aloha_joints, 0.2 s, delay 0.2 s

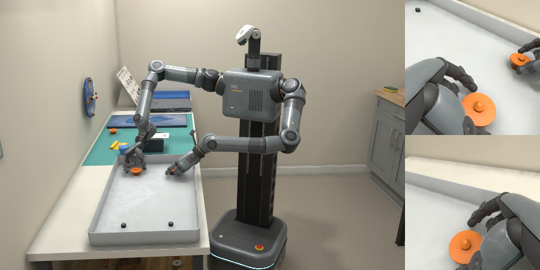R joints 78 89 -108 100 -148 18 -38, 599 -364 29, 43 52 -74, 69 -71 -10, 44, tips 17 5 124, 27 86 125, 6 44 72, -13 41 64. L joints 48 20 -56 84 -142 45 -101, 521 -202 24, -13 -67 -73, -99 7 11, 42, tips 17 -6 124, 27 -85 125, 6 -44 73, -13 -40 64. Torso joints 605. Base. Camera 1853 608 764, -84 -42 -34, -45 90 0
[0.841, 0.355, -0.983, 1.475, -2.473, 0.791, -1.757, 0.44, 0.017, -0.006, 0.124, 0.027, -0.085, 0.125, 0.006, -0.044, 0.073, -0.013, -0.040, 0.064, 1.370, 1.561, -1.885, 1.749, -2.582, 0.323, -0.669, 0.45, 0.017, 0.005, 0.124, 0.027, 0.086, 0.125, 0.006, 0.044, 0.072, -0.013, 0.041, 0.064, 0.605, 0.000, 0.000, 0.000]

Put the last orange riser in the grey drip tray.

[0.842, 0.356, -0.983, 1.476, -2.473, 0.792, -1.756, 0.45, 0.017, -0.005, 0.124, 0.027, -0.087, 0.125, 0.006, -0.044, 0.074, -0.013, -0.040, 0.066, 1.380, 1.567, -1.891, 1.754, -2.570, 0.324, -0.680, 0.45, 0.017, 0.005, 0.124, 0.027, 0.087, 0.125, 0.006, 0.044, 0.074, -0.013, 0.040, 0.067, 0.605, 0.000, 0.000, 0.000]
